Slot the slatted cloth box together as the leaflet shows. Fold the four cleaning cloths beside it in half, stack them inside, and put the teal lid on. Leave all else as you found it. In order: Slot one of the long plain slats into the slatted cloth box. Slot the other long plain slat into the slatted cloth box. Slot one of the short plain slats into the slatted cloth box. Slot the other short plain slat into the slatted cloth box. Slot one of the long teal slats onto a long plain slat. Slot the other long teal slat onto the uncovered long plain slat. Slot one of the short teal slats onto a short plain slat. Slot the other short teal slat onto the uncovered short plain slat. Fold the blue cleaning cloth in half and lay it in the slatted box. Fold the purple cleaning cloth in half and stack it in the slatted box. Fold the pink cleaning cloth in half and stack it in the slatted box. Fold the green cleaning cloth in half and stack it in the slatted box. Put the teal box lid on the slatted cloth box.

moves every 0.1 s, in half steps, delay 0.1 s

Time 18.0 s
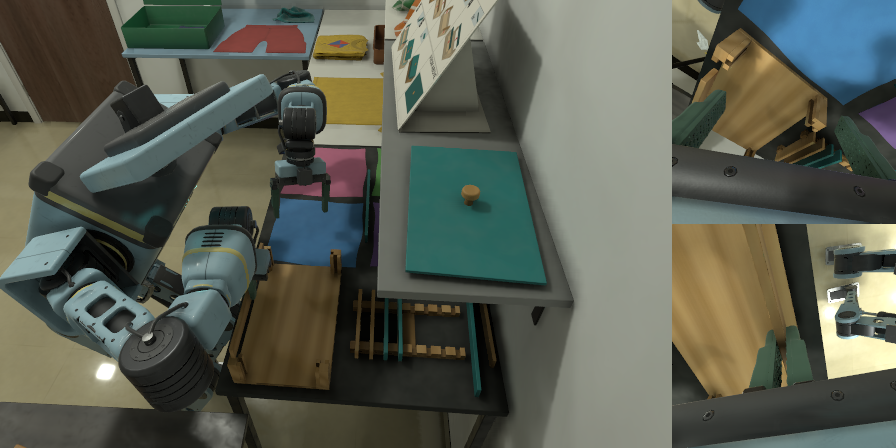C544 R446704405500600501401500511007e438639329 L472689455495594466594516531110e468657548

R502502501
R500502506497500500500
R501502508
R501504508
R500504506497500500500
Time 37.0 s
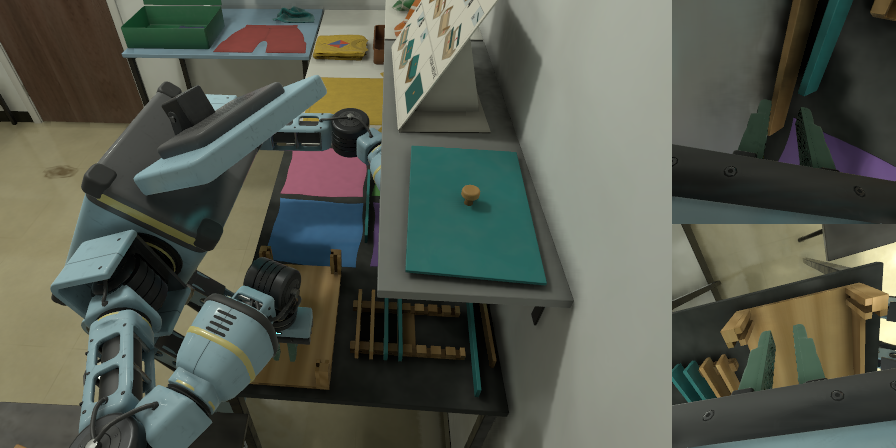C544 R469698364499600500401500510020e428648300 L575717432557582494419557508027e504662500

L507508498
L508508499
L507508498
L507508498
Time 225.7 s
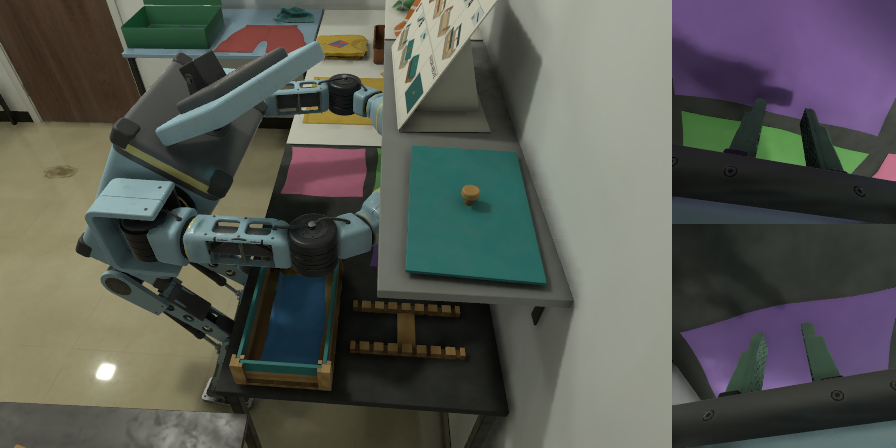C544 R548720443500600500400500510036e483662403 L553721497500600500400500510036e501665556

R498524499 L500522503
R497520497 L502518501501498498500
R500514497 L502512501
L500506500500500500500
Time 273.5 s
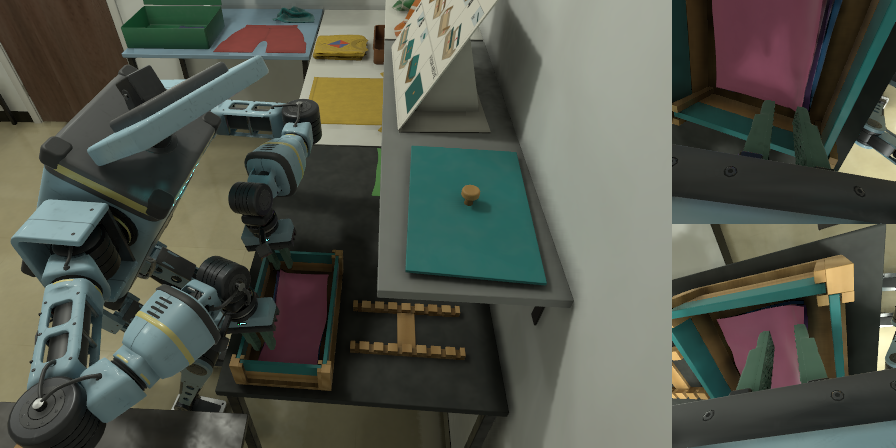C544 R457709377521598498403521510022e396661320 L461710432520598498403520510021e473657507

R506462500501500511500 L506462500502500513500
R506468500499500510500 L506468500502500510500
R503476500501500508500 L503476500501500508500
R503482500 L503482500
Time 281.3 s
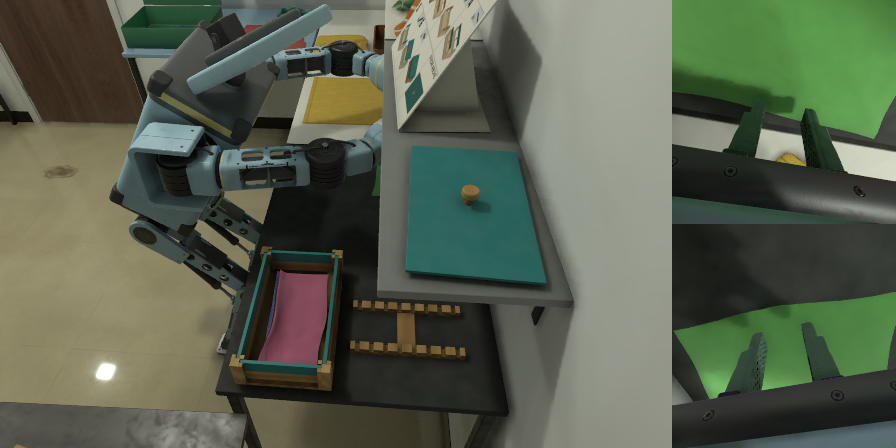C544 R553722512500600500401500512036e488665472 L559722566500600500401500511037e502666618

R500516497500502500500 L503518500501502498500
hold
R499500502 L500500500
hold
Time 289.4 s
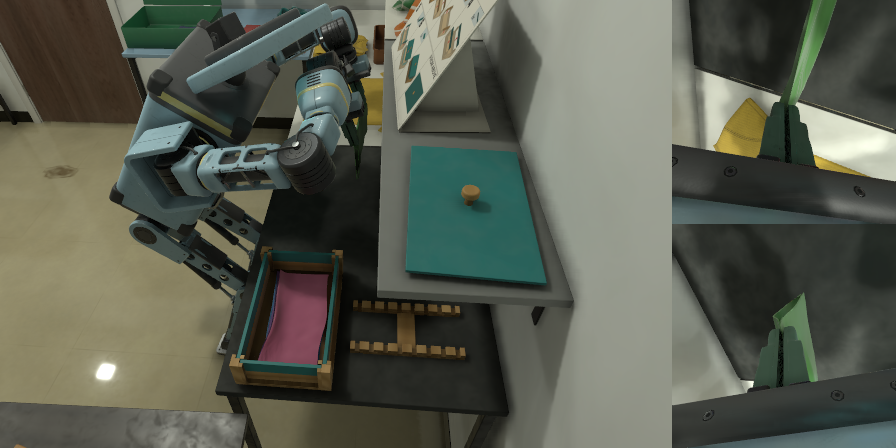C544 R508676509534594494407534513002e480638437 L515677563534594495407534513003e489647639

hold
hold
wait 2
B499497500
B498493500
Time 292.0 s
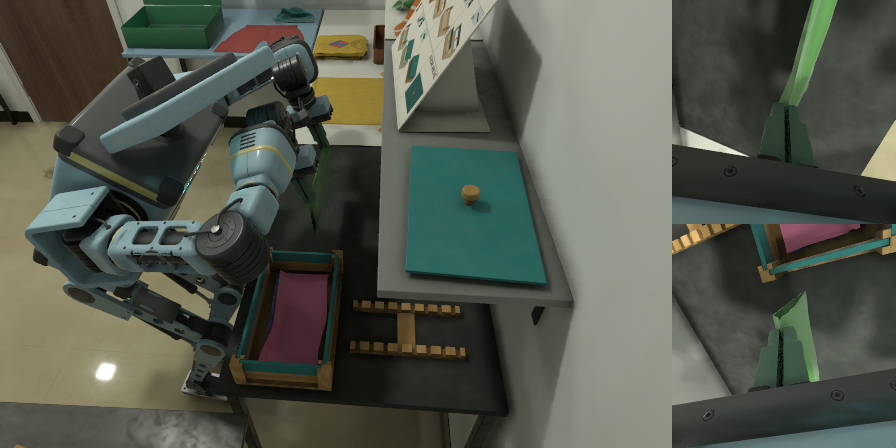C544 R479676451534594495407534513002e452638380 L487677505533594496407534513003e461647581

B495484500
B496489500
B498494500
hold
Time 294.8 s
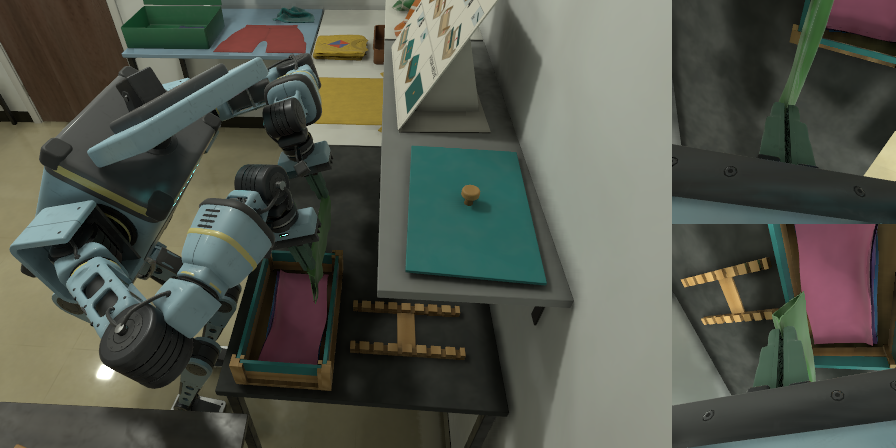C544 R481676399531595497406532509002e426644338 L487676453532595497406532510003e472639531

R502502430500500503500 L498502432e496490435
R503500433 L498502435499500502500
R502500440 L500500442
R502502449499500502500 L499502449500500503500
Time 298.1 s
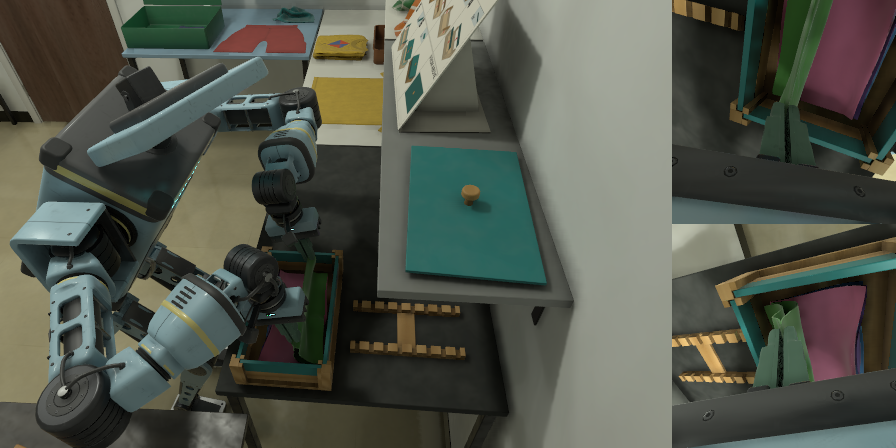C544 R472702376526597498404526510002e404659323 L477703430526596497404527510003e473650509

R472526502 L472526502
R472526502 L473526503
R475526502 L473526503
R475526502 L473526503
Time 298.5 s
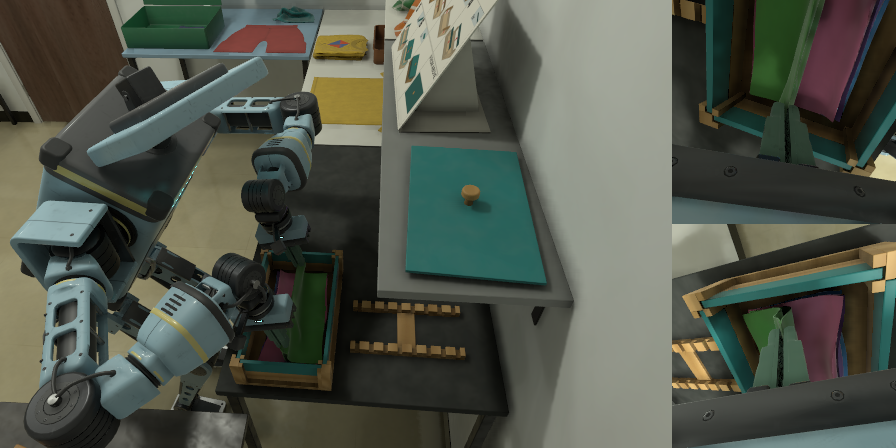C544 R465708376526597498404526510002e400661321 L470709431526596497404526510003e473653508

R475526502 L476526503
R477526502 L479524503
R480524501 L482522503
R480518501 L482520503
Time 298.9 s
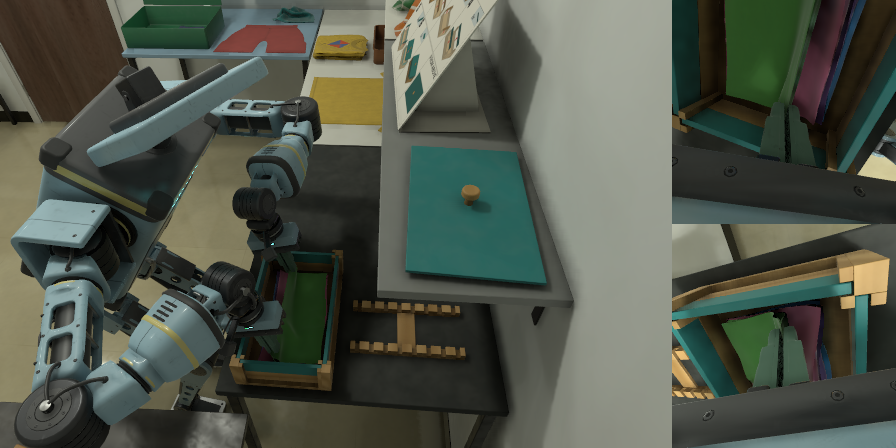C544 R460714377526597498404526510002e396663320 L465714431526597497404526510003e473656507

R480514501 L483516501
R484512500 L485512502
R489512501 L485510502
R489510501 L487510502
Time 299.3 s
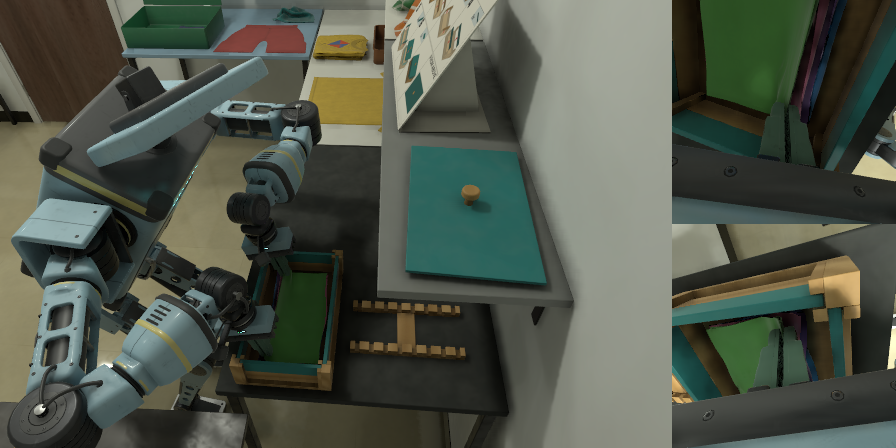C544 R456717377526597498404526510002e393664319 L461718432526597497404526510003e473658506

R492506501 L492508501
R494504500 L494504500
hold
hold
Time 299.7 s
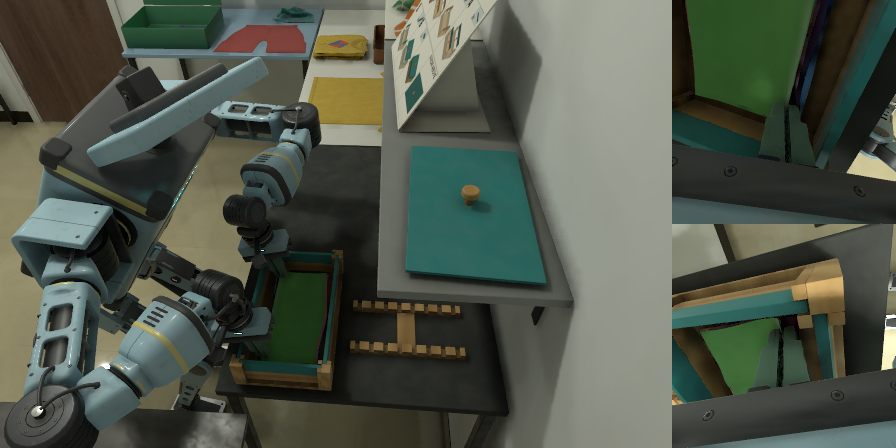C544 R454719377526597498404526510002e392665319 L459720432526597498404526510003e473659505

hold
R501500498500500500510 L502500501500500500510
R503500500500500500507 L503500500500500500507
R504502498 L504500498
L504500498
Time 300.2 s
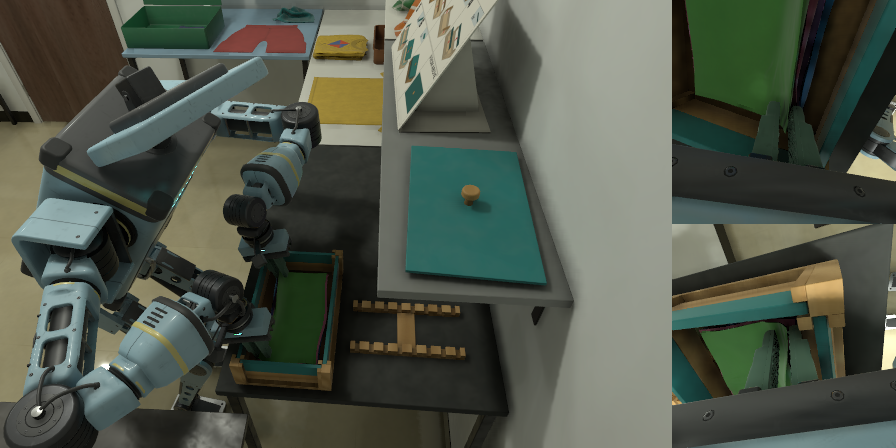C544 R454719377526597498404526510012e392665319 L459720432526597498404526510013e473659505

R503500500499498502504 L503500500499500502504
R504500501499498502508 L504500501499500502509
R506500500 L506500500
R504500498
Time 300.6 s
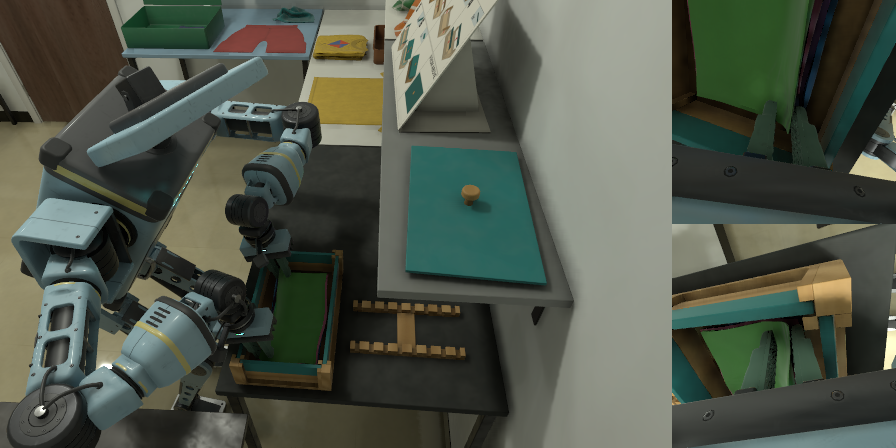C544 R455719377525597497404525509017e393665319 L460720432525597497404525510018e473659506

L501500498
hold
hold
R500496500 L500496500
R500492500e502492501 L500492500
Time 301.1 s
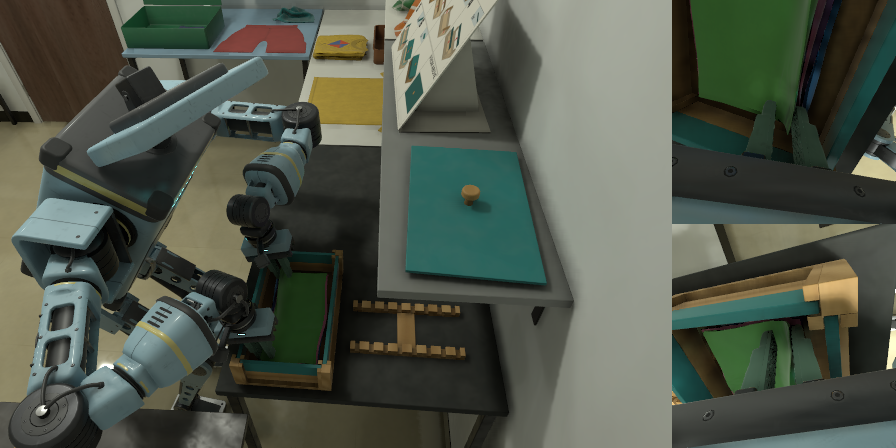C544 R456719377525597497404525509017e393665319 L461720432525597497404525510018e473659506

R500488500e502490501 L500488500
R500484500502500501500e500490500 L499484502
R498480499 L499480502502500501500
R498474499500502503503 L499476502
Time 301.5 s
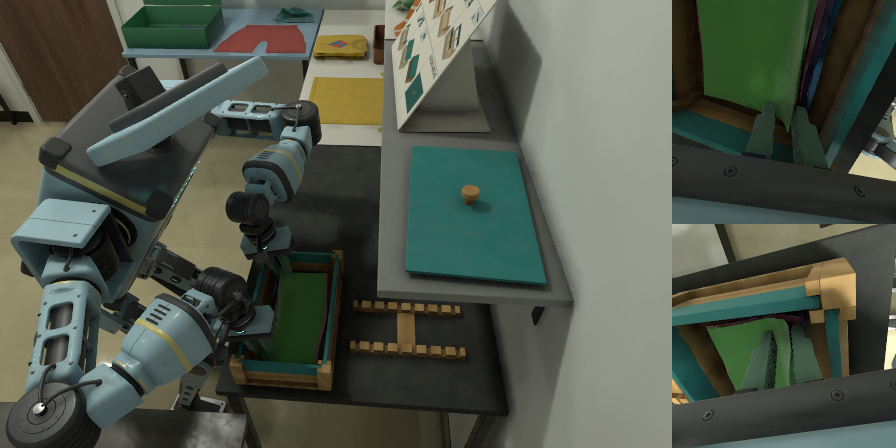C544 R456717377525597498404525509017e394663319 L461717432525597497404525510018e473658506

R500470500500502506500 L501470498500500506500
R504466501502500507500 L504466501501500508505
R507462501502498510503 L507462501501500511500e499476507
R508460499499500513505 L508460499502500513500e499480504
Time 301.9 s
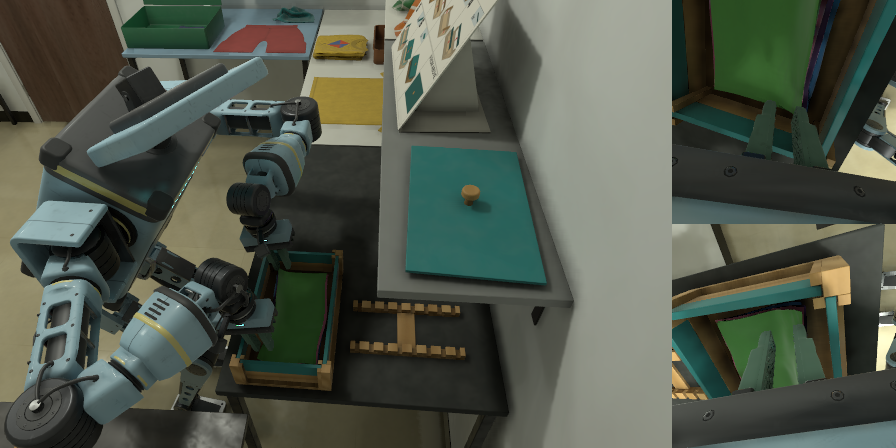C544 R456710377522598498403522510020e395661320 L461711432522598498403522510023e473655507

R510462498499500513500 L508462499501500511500e499486502
R508468499501500511500 L506470500502500510503
R506476500502500507500 L504476498501500508500
R503484500502500504500 L504484498500500506500
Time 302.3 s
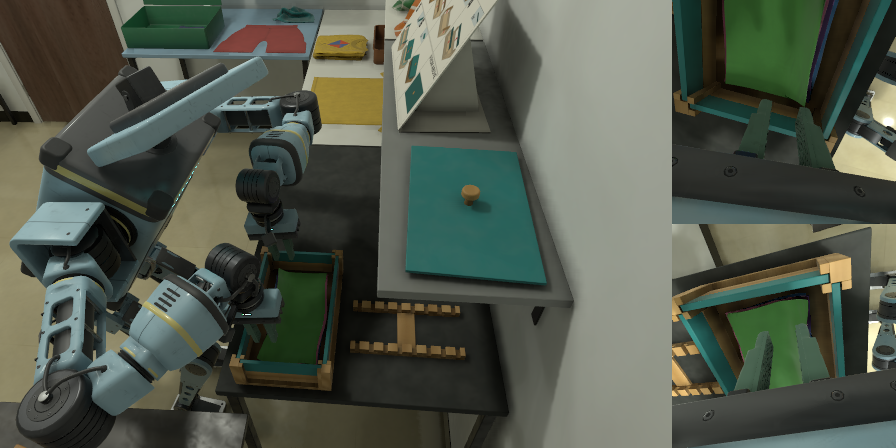C544 R458701377512599499401512510025e401657322 L463702432512599499401512510026e473651508

R500492500500500503500 L503490500
hold
hold
hold
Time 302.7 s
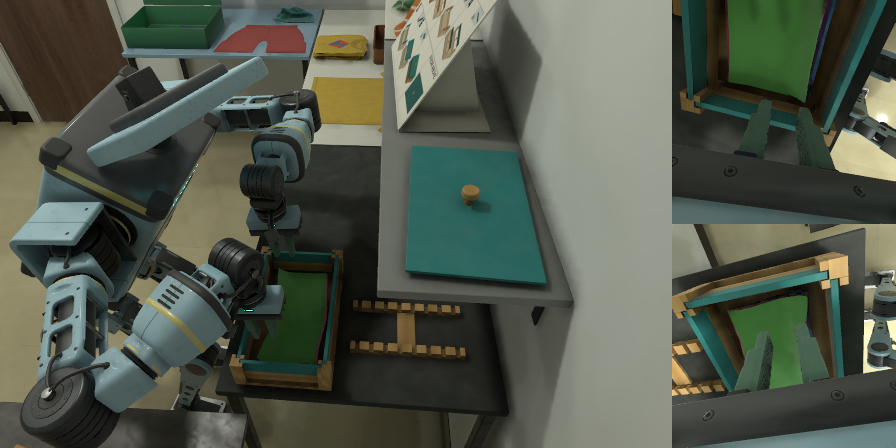C544 R458700377510599500401510510025e401657322 L463700432511599499401511510026e473651508

R500498500 L500498500
R500490500e502502501 L500490500e498494499
R500478500e503500503 L500478500e498486499
R500468500e503492503 L500468500e496474502
R500460500e503482503 L500460500e493466502
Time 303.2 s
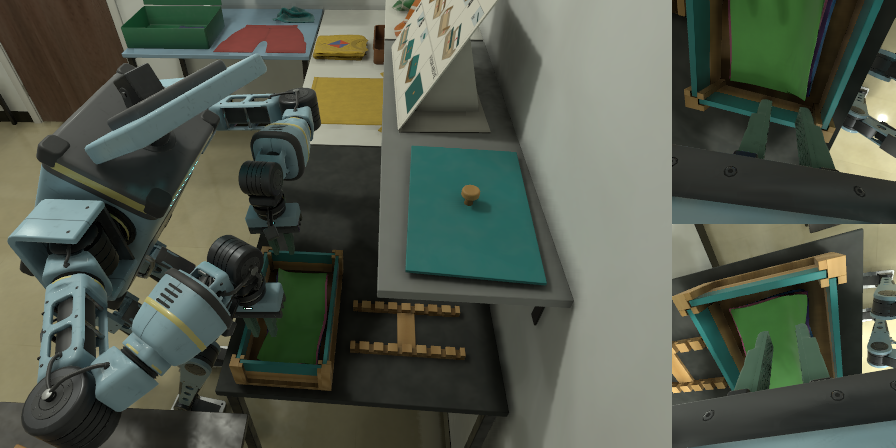C544 R458697377510599500401510510025e402657322 L463697432511599499401511510026e472649508

R503450500500500497500e503476505 L500450500e494458500
R502446501e503472505 L500446500498500499500e493456502
R500450500e502468504 L500450500e493454502
R500454500e502468504 L500456500501500498500e493456499
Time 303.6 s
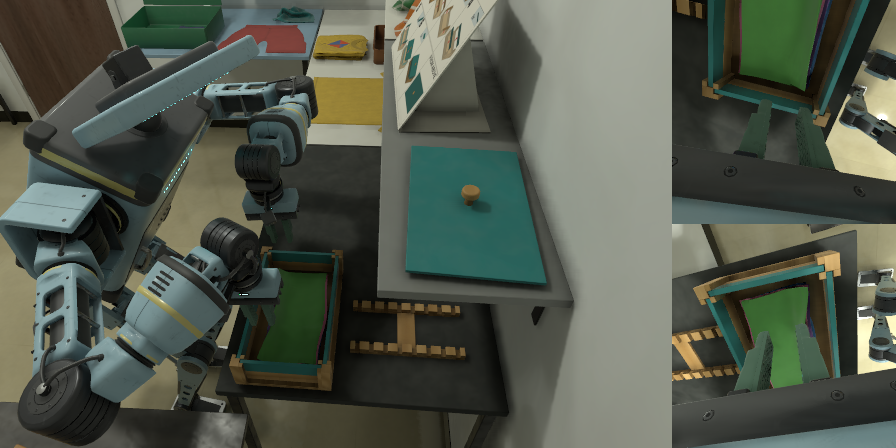C544 R458686377512599499401512510025e402652323 L463686432511599498401511510026e471640508

R500460500e502472504 L500462500e493462499
R500464500e499472504 L500464500e493464502
R500460500e497466503 L500460500e492458503
R500456500e497464503 L500456500e492454503
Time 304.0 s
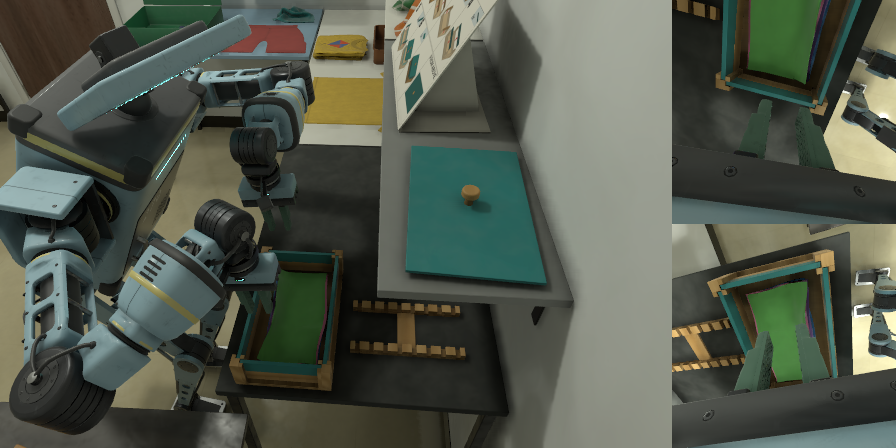C544 R458677377512599499401512510025e402645324 L463677432512599499401512510026e469631508

R500462500e497468503 L500460500e492460503
R500466500e496470505 L500464500e492462503
R500460500e495464506 L500462500e489456504
R499454502500500497500e493458505 L500454500498500499500e486448504
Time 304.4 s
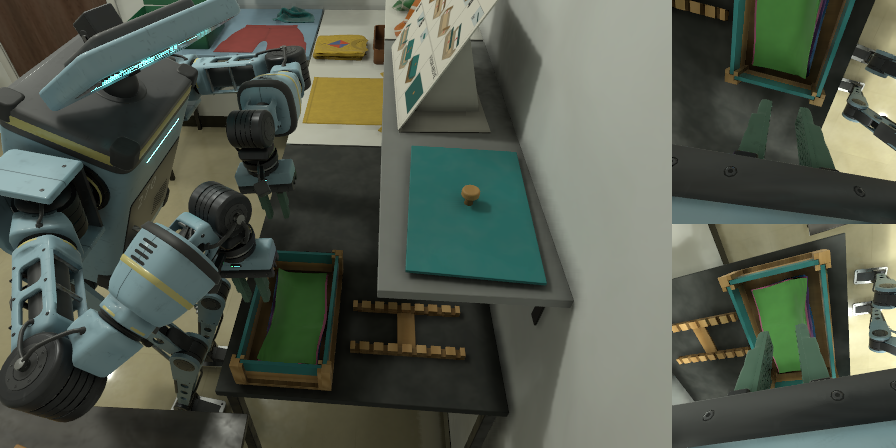C544 R458668377512599499401512510025e402638325 L463668432512599499401512510026e467622508

R499458502e493464505 L499458502e486454504
R500466500e493468508 L499466502e485460502
R500460500e492460509 L500462500e480452501
R500458500e491458511 L500458500e477448502
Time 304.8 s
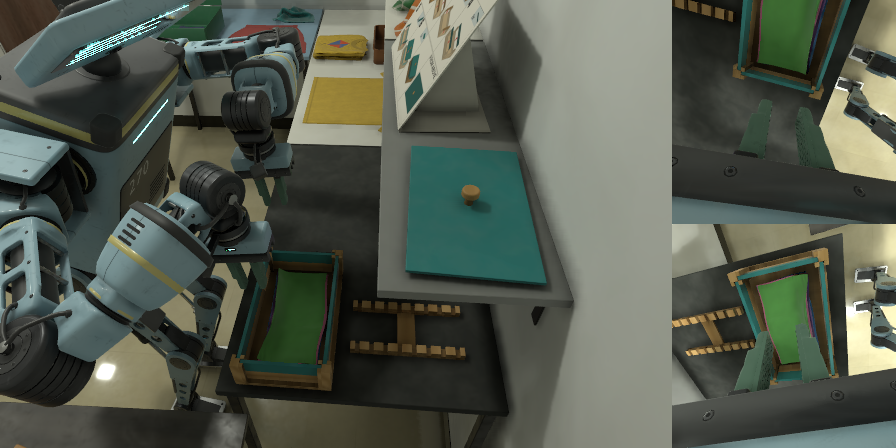C544 R458658377513599499401513510025e400629326 L463659432513599498401513510026e464611509

R500460500e491462511 L498460499e475452502
R499466502e491466513 L498466499e473456500
R499474502500500503500e490470515 L500474500502500501500e470462501
R500486500e487476515 L502486501500500503500e470472501
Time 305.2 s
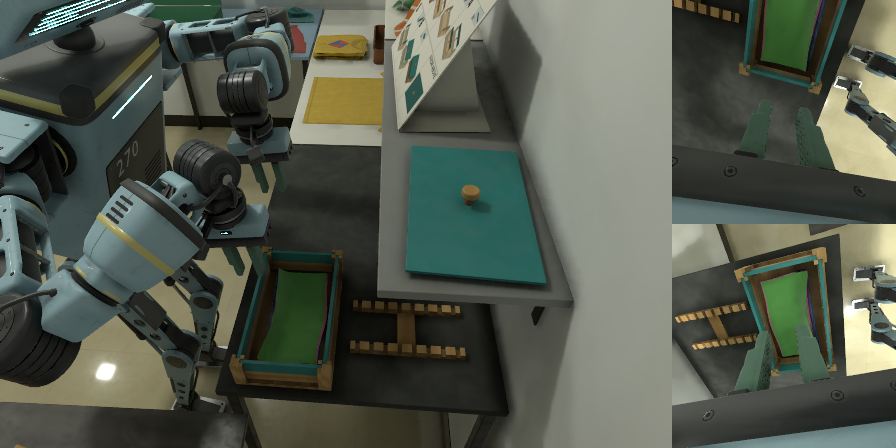C544 R458649377513599499401513510025e398621329 L463650432513599498401513510026e459600510

R503500500500500503500e494494510 L502498501500500503500
R501508498e500508506 L502506501500500503500
R500506500 L500506500
hold
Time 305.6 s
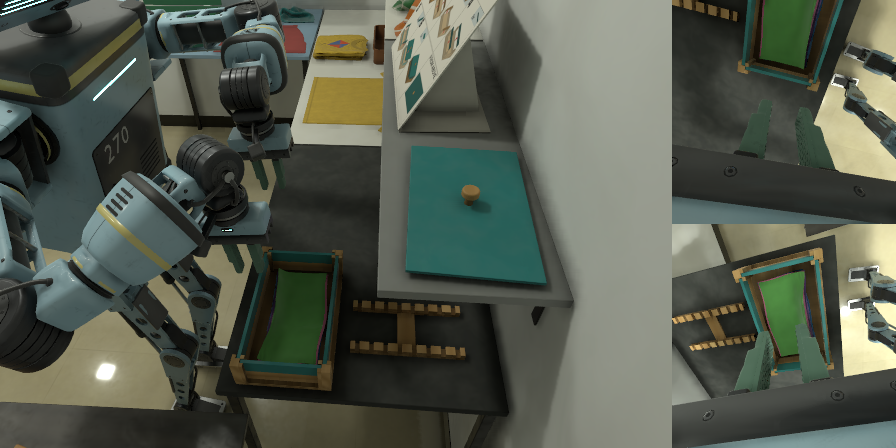C544 R458650377510600499401510510025e397619331 L463650432510600499401510510026e455598510

hold
R499496502500500500500
R502496501500500500503 L499500502497498500500
R502494501 L498504506496494502500
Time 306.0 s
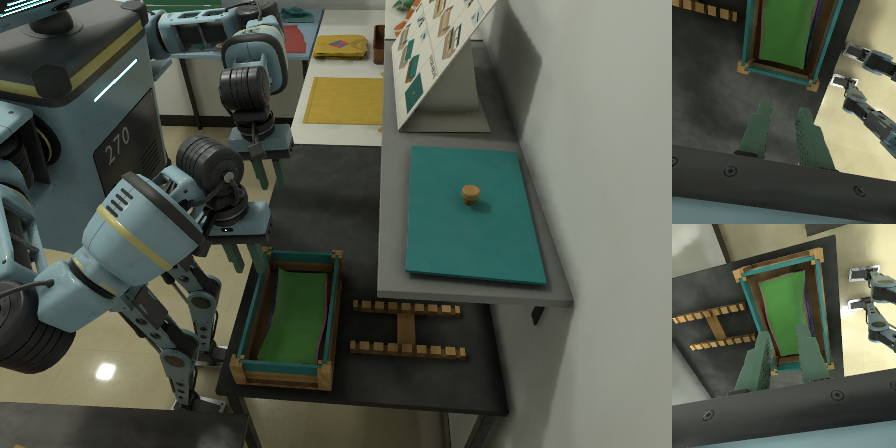C544 R458649377510599499401510510025e397619331 L463649432510599499401510510026e455597510

R502492504e503484500 L492510512490490505503
R503488508500500500500e507478501 L486514517486486507500
R505484510e510482504 L485518524484480510505
R506484511500500503500e512484505 L482524527480476511500
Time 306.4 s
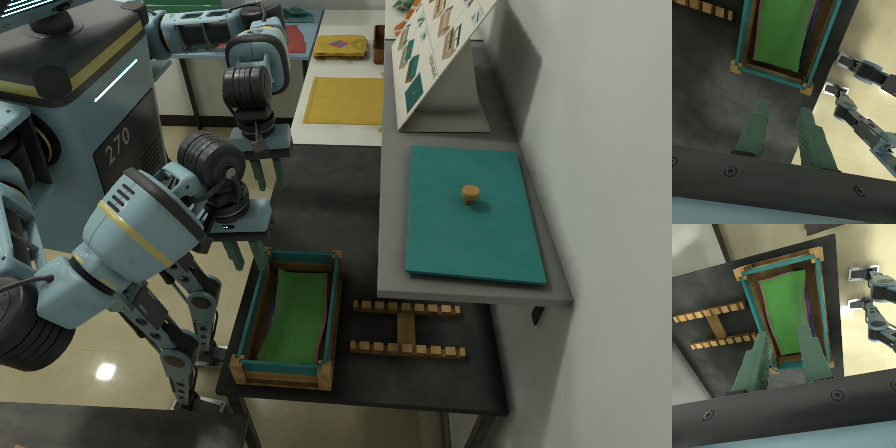C544 R459647378510599499401510510028e398617331 L461652434507599493400507502029e456600516

R506482511500502503503e513482506 L482526527478476513500
R506482511e510482506 L481526528477476514500
R505484512e510482506 L481524528478476513505
R505482512500500500500e510480506 L481524528477476512500
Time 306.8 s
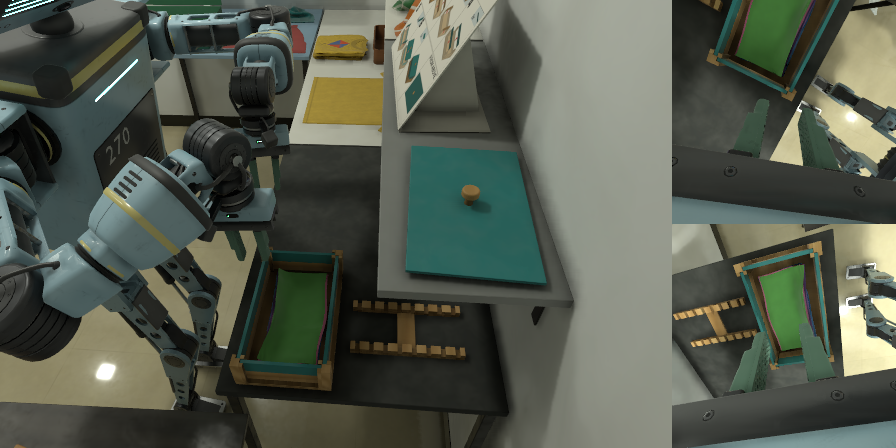C544 R460644380509600499401509511031e401613333 L457657440500597477401496483032e458608530

R505486510500500503500e512482508 L481528528478474513500
R506484511e512482508 L483524528478474513500
R506484511500500500503e512480508 L483522528478476513504
R506486511499502502500e512482508 L482526527478476513500
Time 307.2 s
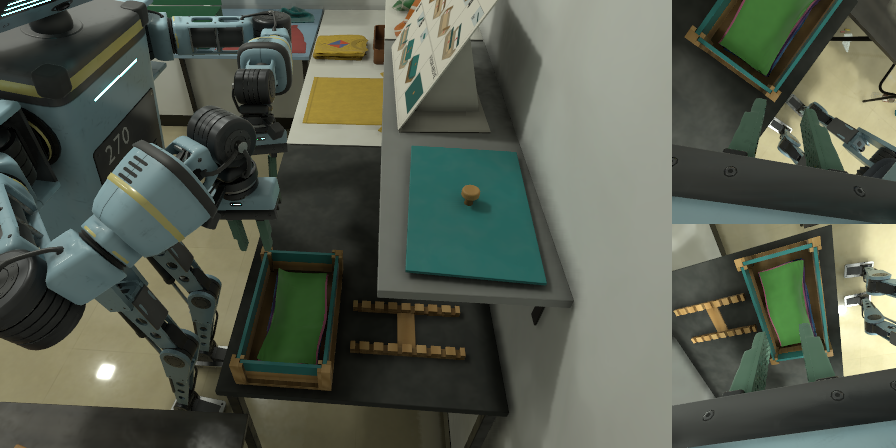C544 R461641383508600500401508511031e403609334 L453663446497592461407483466037e456616545

R506482511e511480509 L482524527477476512503
R505482512502500501500e509480508 L483524528478476513500
R505484512502500501503e509484508 L485524529477476514500
R505486510e512488511 L483526528478474513500
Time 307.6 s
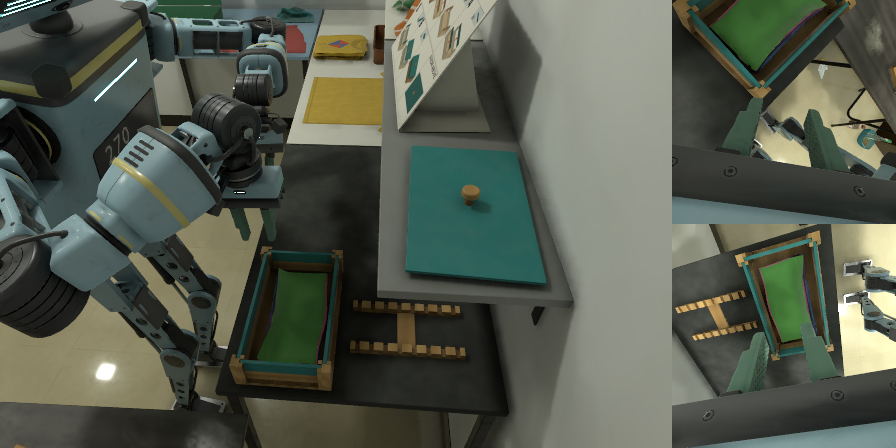C544 R463637385507600500401507512034e405605336 L449668452497584445418467454044e449625560

R506484511e511486509 L483522528478474513505
R506484511500500503500e512484511 L482524530478476513500
R505484512500502503503e512482511 L485524529477476512500
R505484512e508478509 L486522528477476512500
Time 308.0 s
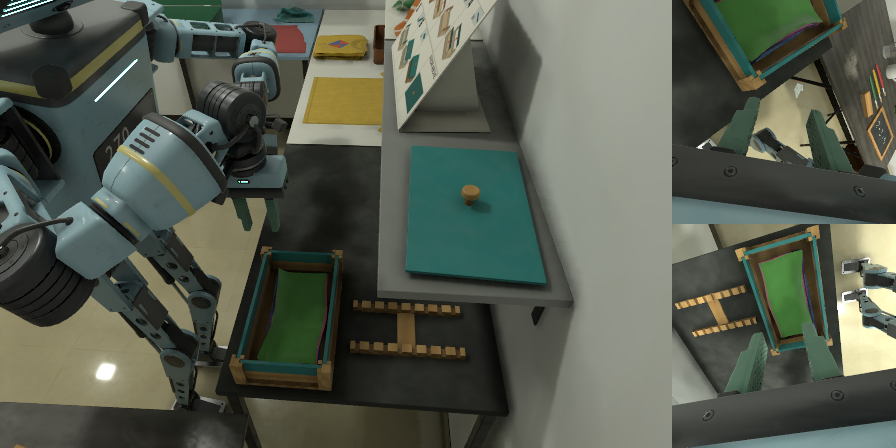C544 R464634388505600500401505512037e408602338 L445674459501573432432451446049e440633574

R506486511e508480509 L482526527478476513504
R505484510500500503500e508480509 L479528521478474513500
R505484510e509482511 L474530517478474513503
R506484511 L474528517478476513500
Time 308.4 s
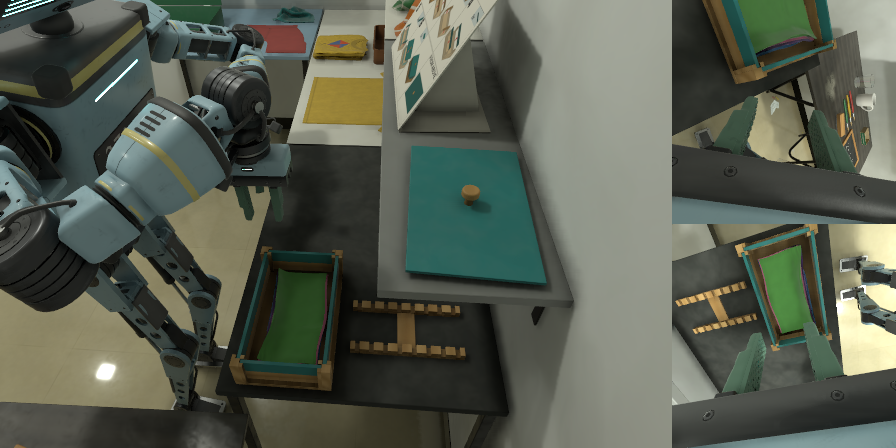C544 R465631390504600500401504513040e410597340 L441679465509561421448435445053e427640585

R505484512500500500504 L476528519477476512500
R506486511e508484512 L476528519477474512500
R506484511500502503503e505478512 L476528519478474513505
R506484511e505478512 L476528519478476513500
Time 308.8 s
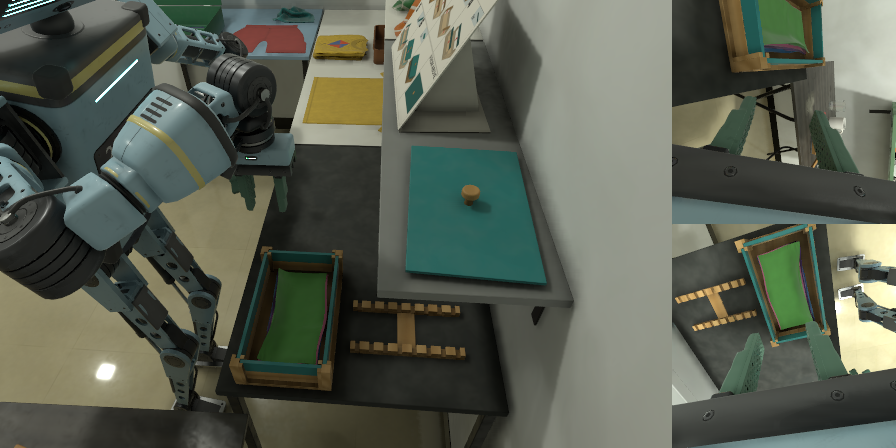C544 R467627393503600500401503513044e412594343 L436686469519548414465421449056e411648591

R505488510e506484511 L476530519480478511500
R505488510e506488508 L478526516482480511500
R503488508 L480522514484482510505
R503488508500500503500 L478524516484480510500
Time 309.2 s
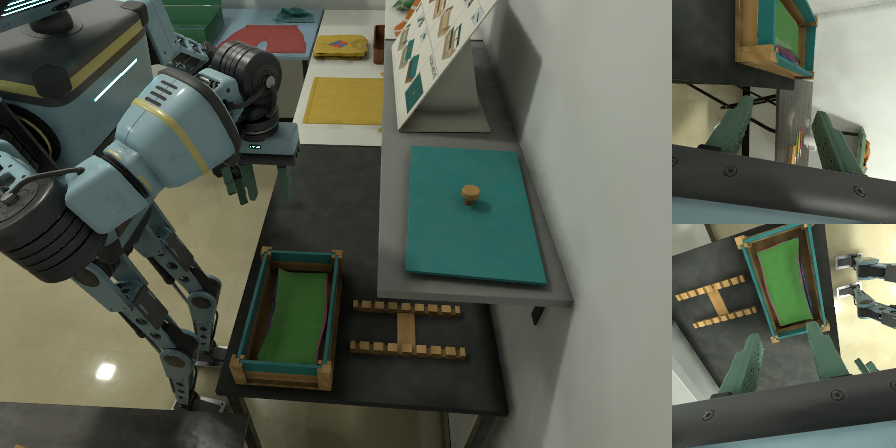C544 R468624395502600500401502514045e413590345 L431691473530536412481412457061e392657594

R505484510500500503504e505484512 L477528517480478511500
R506486511e504478514 L474532520478476513500
R506486511500502500503e505480512 L475532523478474513504
R505488510e506486511 L476530521478476513500
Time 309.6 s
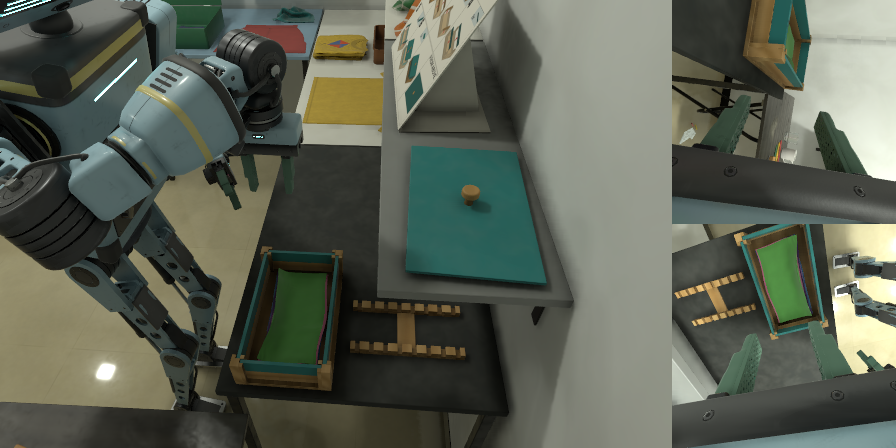C544 R469621397501600500401501514049e414587348 L426697477542526413495405469066e369663591

R505488510499500502500e506488511 L479526518482480511500
R505488507 L485520514486484507500e449502482
R503494505 L488516511489488506500e468500488
L493508505493492505500e484500494
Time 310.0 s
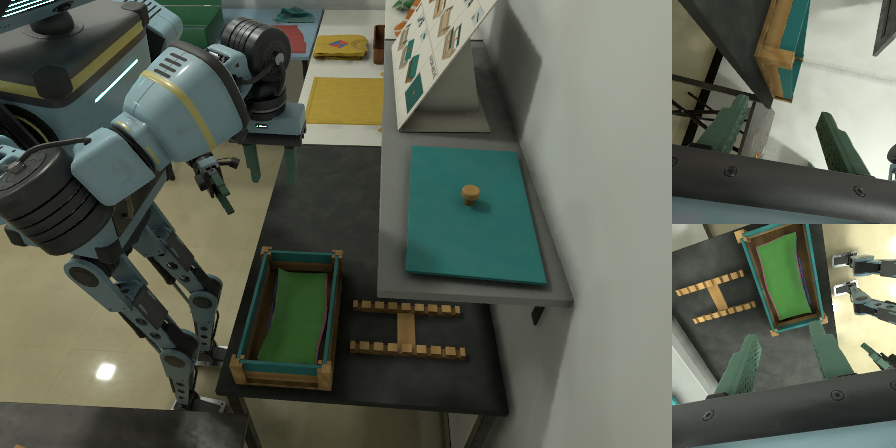C544 R470619399500600500401500515050e416584350 L421703481554518418507402483070e353664587

R502500501
hold
L500500500
hold
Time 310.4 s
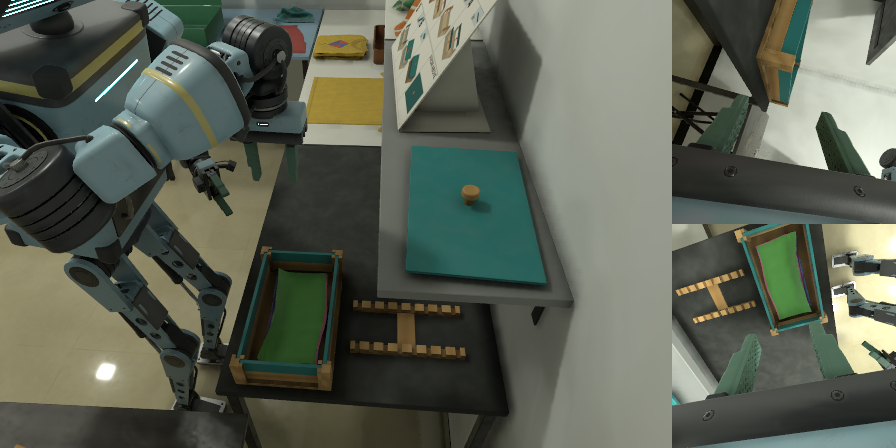C544 R471618399500600500401500515050e416584351 L421704482556517419509401486070e351664586

B504501500
B516502500
B531504500
B544505500
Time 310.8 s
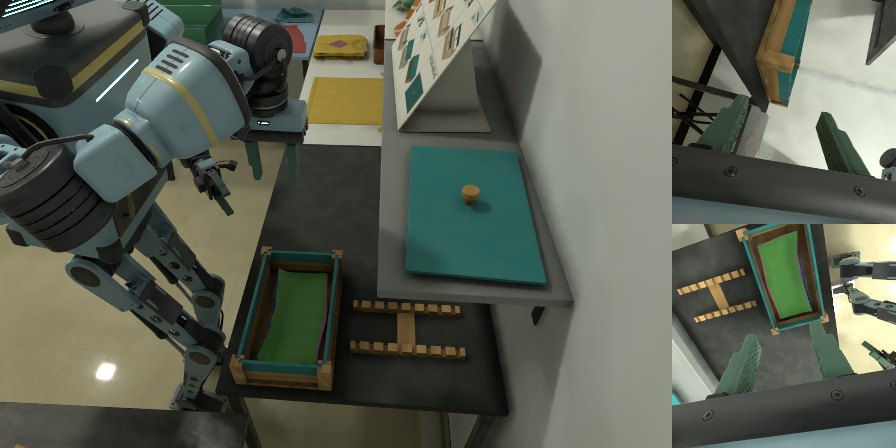C544 R473617399501600500401501515050e423584351 L424704482556517419509401486070e357664586

B553506500
B557507500
B556507500
B550506500
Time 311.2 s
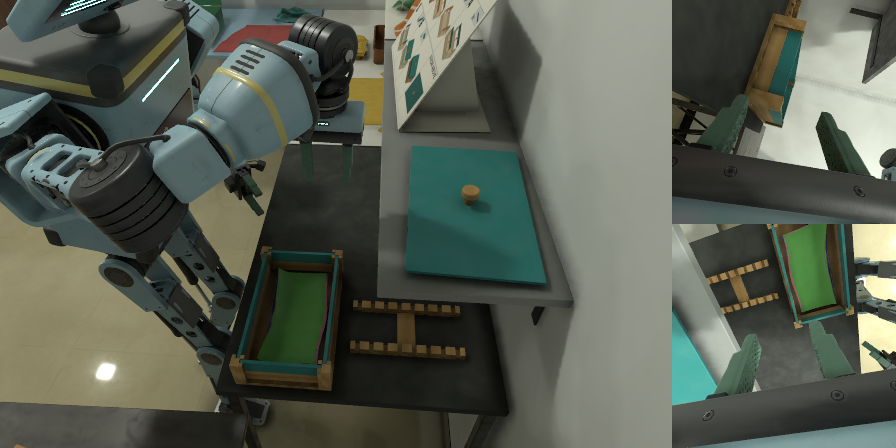C544 R499618398500600500401500515050e447584350 L449704481556517419510401486070e382664585

B541505500
B528503500
L494498500 B513501500
hold
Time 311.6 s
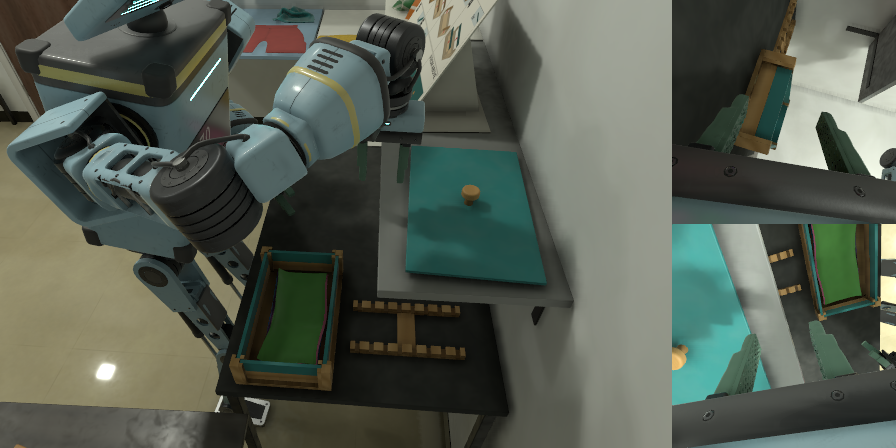C544 R516619398499600500401500515050e460584350 L465704481556517419510402486070e395664585

hold
hold
hold
hold
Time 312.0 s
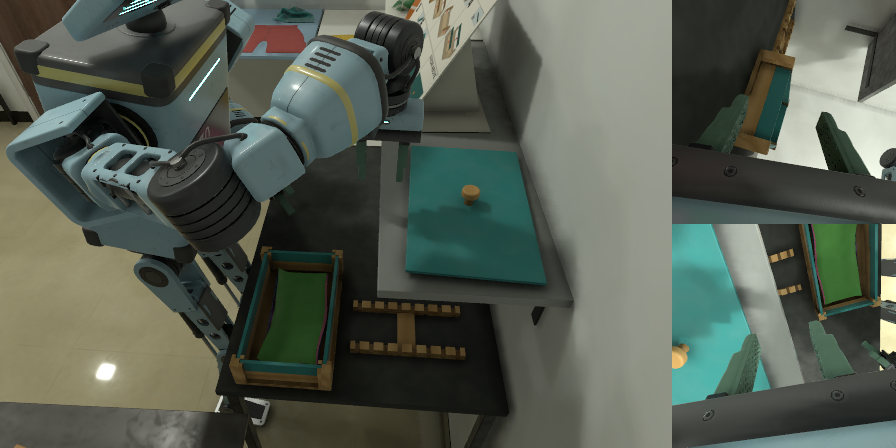C544 R514618398500600500401500515050e460584349 L464704481556517419509401486070e395664585

hold
hold
hold
hold
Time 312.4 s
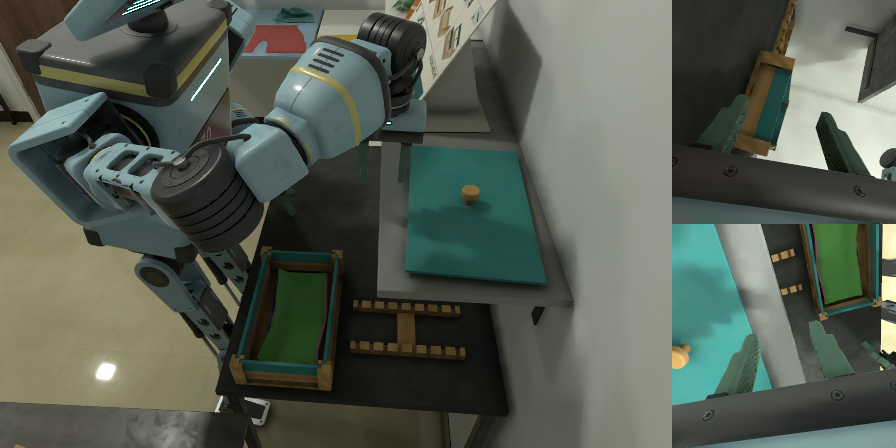C544 R515618398500600500401500515050e460584349 L465704481556517419509401486070e395664585

R511500499
R521502500
R533502502
R544502501
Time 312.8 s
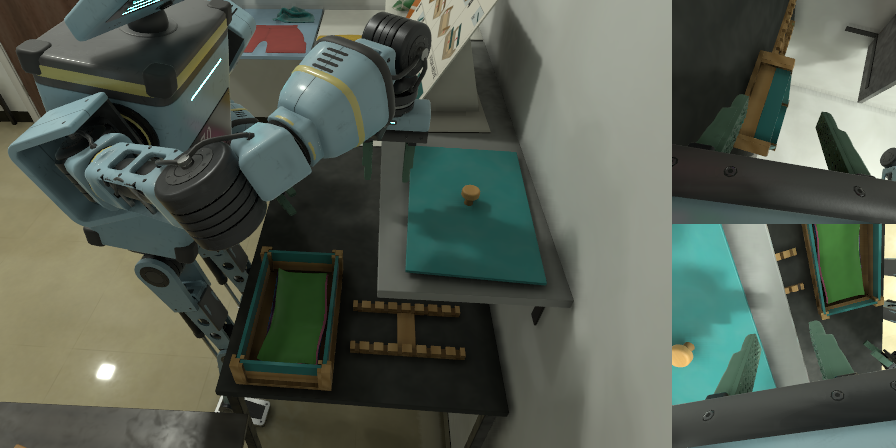C544 R517618398500600500401500515050e461584351 L465704481556517419509401486070e395664585

R555502500
R562504501
R565504501
R565504501
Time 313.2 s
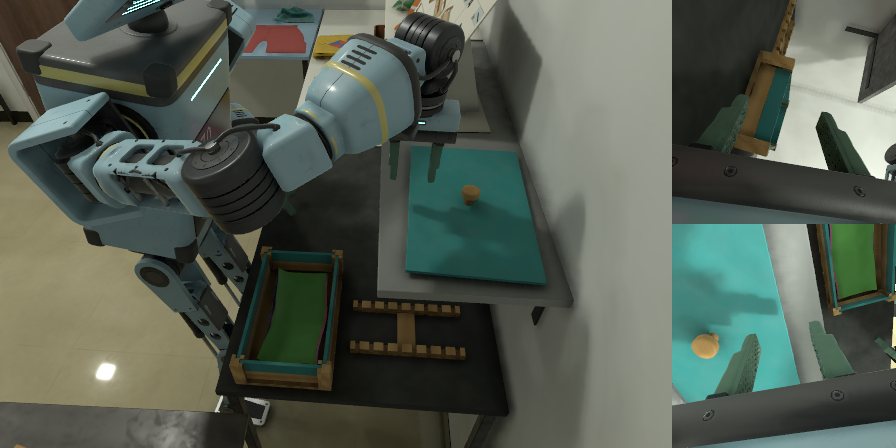C544 R529619398500600500401500515050e467585359 L465704481556517419509401486070e395664585

R564502500
R562502501
R560502502501500498500
R551504502
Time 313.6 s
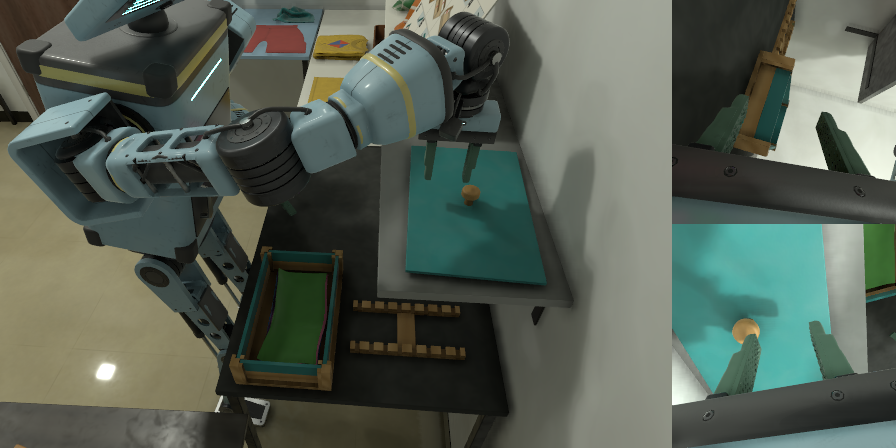C544 R543619398500600500401500515050e474585372 L465704480556517419509401486070e395664585

R538502499
R527502500
hold
hold
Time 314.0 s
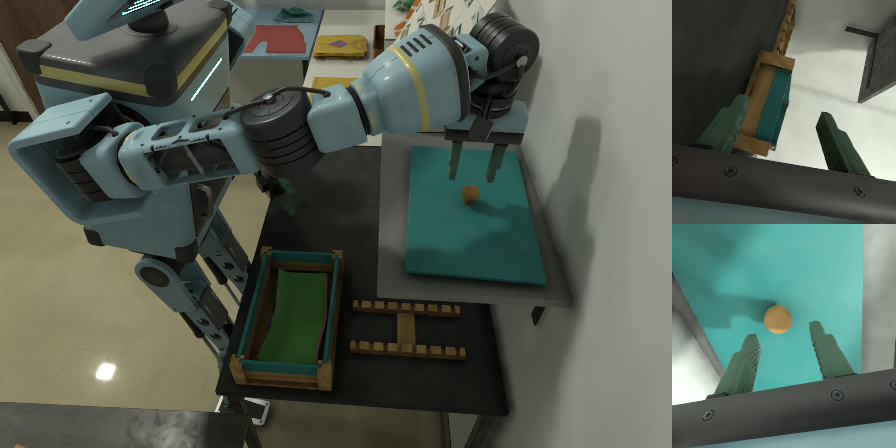C544 R552620398500600500401500515050e479586386 L465704481556517419509401486070e395664585

hold
hold
hold
R501504498
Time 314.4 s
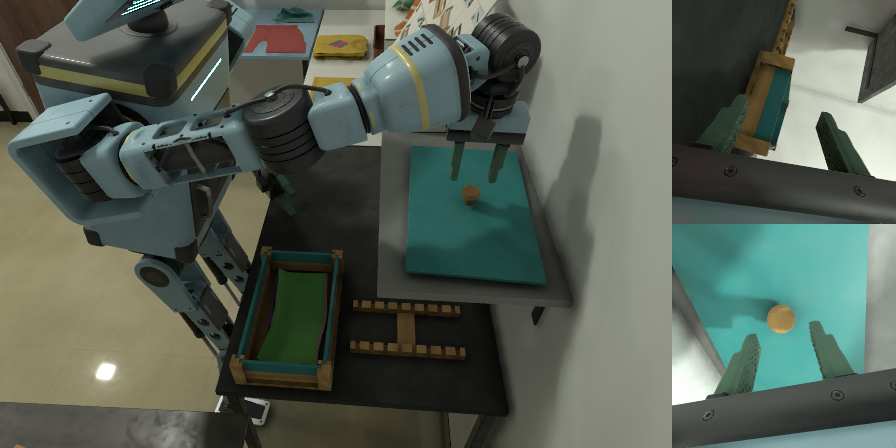C544 R552620398500600500401500515050e479586387 L465704480556517419509401486070e395664585

R500508497500502500500
R501512496
R501510496
R501510496
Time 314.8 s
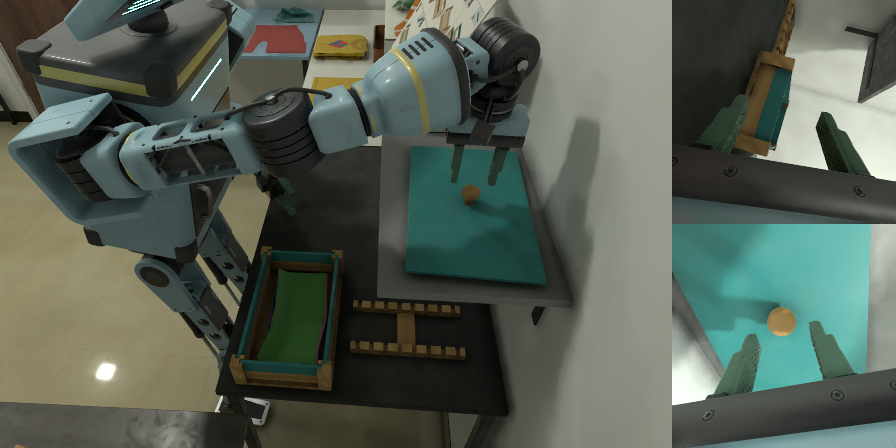C544 R552622397500600500401500515050e479587386 L465704481556517419509401486070e395664585

R500510497500502500500
R500510497
R500510494
R500512494500500500497
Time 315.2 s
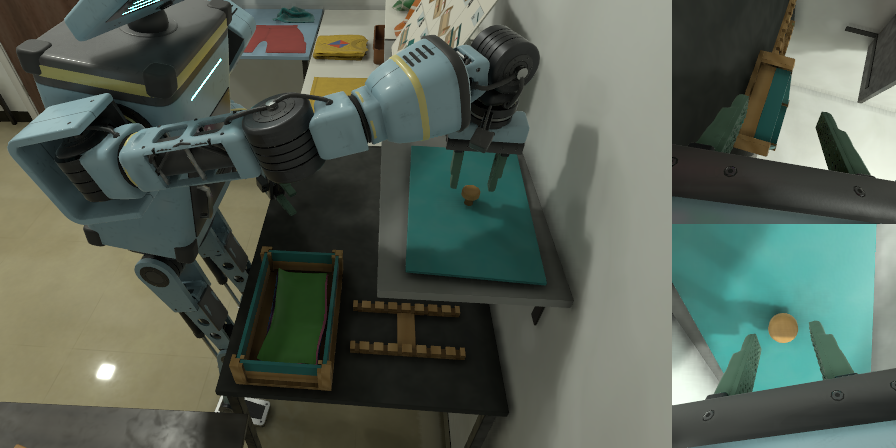C544 R552624397500600500401500516050e479588384 L465704481556517419509401486070e395664585

R500512497
R501510498
R501510498e498498496
R500510500
